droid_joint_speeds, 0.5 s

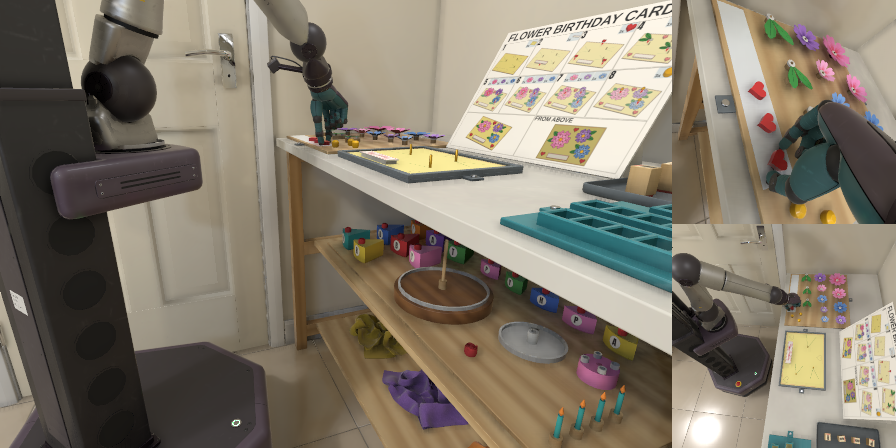R joints 67 22 41 116 27 20 -65, 477 -154 804, 0 0 -100, 98 17 0, 17, tips 15 24 124, 15 69 126, 7 43 74, -10 40 66, -22 39 60. Torso joints 504. Base. Camera -350 -697 901, 81 50 -31, 52 -85 0

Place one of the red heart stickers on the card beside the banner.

[0.00, 0.00, 0.00, 0.00, 0.00, 0.00, 0.00, 0.93, 0.000, 0.014, 0.000, 0.002, -0.015, -0.001, 0.000, 0.000, 0.000, 0.000, 0.000, 0.000, 0.000, 0.000, 0.000, 0.000, 0.000, 0.000, 0.000]
